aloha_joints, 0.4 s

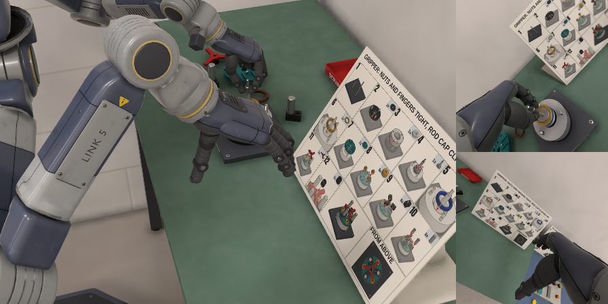R joints 90 71 -50 118 77 -99 15, 375 -380 327, 0 0 -100, 100 0 0, 96, tips 15 -12 123, 21 106 124, 4 106 125, -13 107 122, -28 104 102. L joints 38 50 -79 100 26 -71 38, 532 80 132, 8 -2 -100, -96 26 -8, 5, tips 15 -36 124, 23 -55 125, 6 -58 125, -10 -43 56, -22 -42 51. Torso joints 657. Base. Camera 199 -973 865, 20 74 -64, 96 -28 -2
[0.668, 0.868, -1.373, 1.747, 0.450, -1.247, 0.664, 0.05, 0.015, -0.036, 0.124, 0.023, -0.055, 0.125, 0.006, -0.058, 0.125, -0.010, -0.043, 0.056, -0.022, -0.042, 0.051, 1.573, 1.237, -0.866, 2.059, 1.351, -1.720, 0.260, 1.00, 0.015, -0.012, 0.123, 0.021, 0.106, 0.124, 0.004, 0.106, 0.125, -0.013, 0.107, 0.122, -0.028, 0.104, 0.102, 0.657, 0.000, 0.000, 0.000]

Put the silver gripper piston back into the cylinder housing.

[0.669, 0.862, -1.377, 1.743, 0.443, -1.240, 0.663, 0.00, 0.016, -0.050, 0.120, 0.023, -0.050, 0.123, 0.006, -0.050, 0.121, -0.010, -0.044, 0.056, -0.021, -0.041, 0.051, 1.573, 1.237, -0.866, 2.059, 1.351, -1.720, 0.260, 1.00, 0.015, -0.012, 0.123, 0.021, 0.106, 0.124, 0.004, 0.106, 0.125, -0.013, 0.107, 0.122, -0.028, 0.104, 0.102, 0.657, 0.000, 0.000, 0.000]
